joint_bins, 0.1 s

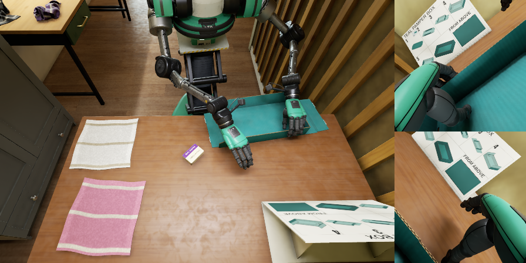R joints 63 3 -41 58 23 -47 13, 727 16 58, 29 11 -95, 87 37 31, 96, tips 15 -12 123, 21 106 124, 4 106 125, -13 107 122, -28 104 102. L joints 36 54 -38 99 27 -35 38, 629 271 26, 41 -7 -91, -90 12 -41, 42, tips 16 -23 123, 21 -82 125, 4 -78 125, -12 -75 122, -27 -88 109. Torso joints 228. Base. Camera 1051 -212 774, -54 9 -84, 17 99 0

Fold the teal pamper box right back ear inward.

128 128 128 128 128 128 128 255 128 128 128 128 128 128 128 128 128 128 128 128 128 128 128 128 127 128 128 127 128 128 131 128 128 128 128 128 128 128 128 128 128 128 128 128 128 128 128 128 128 128
